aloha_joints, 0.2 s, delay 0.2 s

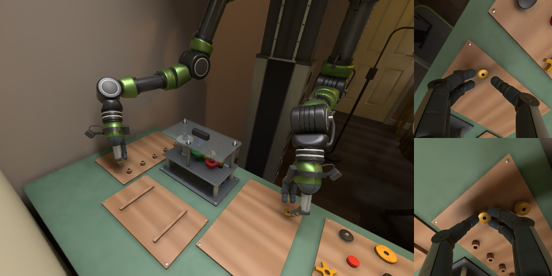R joints 13 18 69 39 -75 104, 600 -274 20, 0 0 -100, -55 -83 0, 15, tips 0 -15 145, 12 17 147, -12 16 147. L joints 2 -15 110 -23 -63 -142, 425 268 44, 0 0 -100, 82 57 0, 27, tips 0 22 146, 12 -21 146, -12 -21 147. Torso joints 728. Base. Camera 853 271 459, -69 -49 -53, -61 79 6
[0.027, -0.257, 1.926, -0.404, -1.093, -2.482, 0.21, 0.000, 0.022, 0.146, 0.012, -0.021, 0.146, -0.012, -0.021, 0.147, 0.229, 0.317, 1.201, 0.672, -1.305, 1.816, 0.12, 0.000, -0.015, 0.145, 0.012, 0.017, 0.147, -0.012, 0.016, 0.147, 0.728, 0.000, 0.000, 0.000]

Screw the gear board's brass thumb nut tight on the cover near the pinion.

[0.021, -0.252, 1.904, -0.416, -1.084, -2.461, 0.21, 0.000, 0.023, 0.146, 0.012, -0.021, 0.146, -0.012, -0.021, 0.147, 0.229, 0.317, 1.202, 0.672, -1.305, 1.816, 0.00, 0.000, -0.005, 0.141, 0.012, 0.008, 0.143, -0.012, 0.007, 0.144, 0.728, 0.000, 0.000, 0.000]
